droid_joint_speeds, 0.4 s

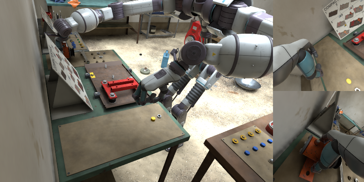R joints 96 35 -79 62 43 -99 116, 885 -414 46, 0 0 -100, -1 -100 0, 100, tips 21 -2 153, 34 118 155, 9 118 155. L joints 108 83 -91 119 61 -52 42, 649 417 175, 0 0 -100, -100 9 0, 16, tips 24 -33 133, 26 -84 135, 9 -54 93. Torso joints 453. Base. Camera 979 856 608, -42 -70 -57, -89 44 12

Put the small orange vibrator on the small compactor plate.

[0.00, 0.00, 0.00, 0.00, 0.00, 0.00, 0.00, 0.26, 0.000, 0.015, 0.000, 0.000, -0.016, 0.000, 0.000, -0.015, 0.000, 0.00, 0.00, 0.00, 0.00, 0.00, 0.00, 0.00, 0.87, 0.000, 0.000, 0.000, 0.000, 0.000, 0.000, 0.000, 0.000, 0.000, 0.000, 0.000, 0.000, 0.000]
